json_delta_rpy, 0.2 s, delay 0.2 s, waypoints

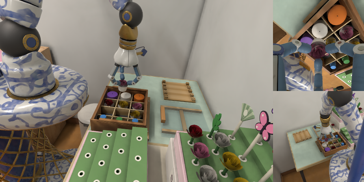R 363 98 914, -7 1 -100, 31 -95 -3, 31, tips 0 -24 132, 20 12 132, -21 11 132. Base. Camera 441 -452 1247, -3 83 -55, 99 9 8

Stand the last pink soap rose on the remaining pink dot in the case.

{"arm": {"position": {"x": -22.2, "y": -49.8, "z": -2.0}, "rotation": {"roll": -0.3, "pitch": 2.3, "yaw": 3.0}, "grip": 0.12, "thumb": {"thumb_x": 0.0, "thumb_y": 3.5, "thumb_z": -1.8}, "index": {"index_x": -5.3, "index_y": -3.9, "index_z": -3.1}, "middle": {"middle_x": 6.6, "middle_y": -3.3, "middle_z": -3.5}}, "base": {"forward": 0.1, "left": 0.5, "turn_left": 0.0}}
